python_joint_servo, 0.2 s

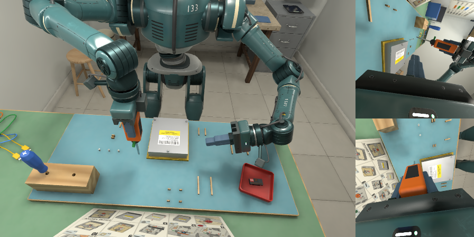R joints 110 22 -105 79 -71 86 -36, 524 -94 256, 1 0 -100, -100 -1 -1, 42. L joints 52 48 -55 82 -47 65 -170, 509 136 175, 1 -94 -34, -1 -34 94, 0. Torso joints 404. Base. Camera 827 26 662, -64 1 -77, -4 100 4
right.servo_j([1.921, 0.375, -1.835, 1.371, -1.238, 1.507, -0.634])
right.gripper.move(0.042)
left.servo_j([0.902, 0.837, -0.967, 1.430, -0.821, 1.136, -2.974])
left.gripper.move(0.000)
torso.move(0.404)
base.move(0.000, 0.000, 0.000)

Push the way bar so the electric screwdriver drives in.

right.servo_j([1.914, 0.272, -1.821, 1.390, -1.229, 1.482, -0.506])
right.gripper.move(0.032)
left.servo_j([0.902, 0.837, -0.967, 1.431, -0.821, 1.136, -2.975])
